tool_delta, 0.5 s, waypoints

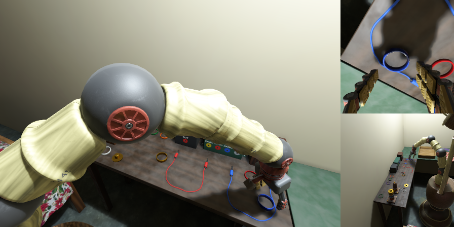R 369 572 329, 33 94 12, -32 0 95, 76. Camera 630, -1 53 85, 100 1 0

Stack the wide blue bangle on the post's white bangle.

R508499523500500500500
